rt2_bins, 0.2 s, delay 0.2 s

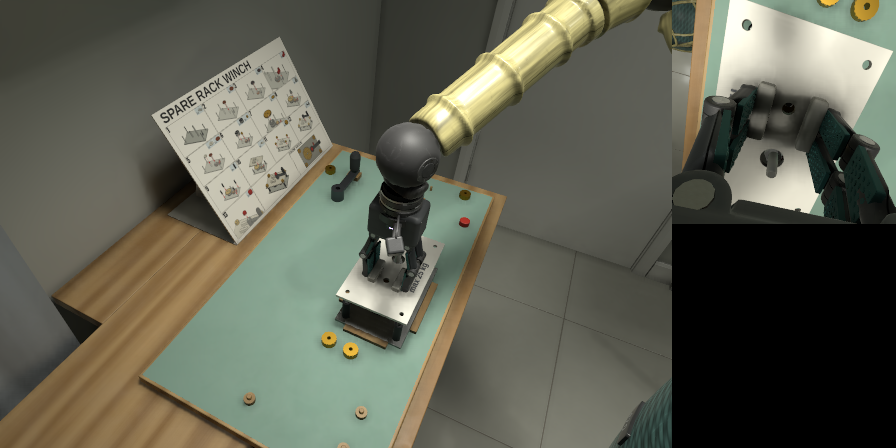R 585 -6 112, -1 0 -100, 96 28 0, 57. Camera 308 439 701, 49 -54 -69, -73 -69 2

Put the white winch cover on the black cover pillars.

0 129 128 124 128 128 128 153
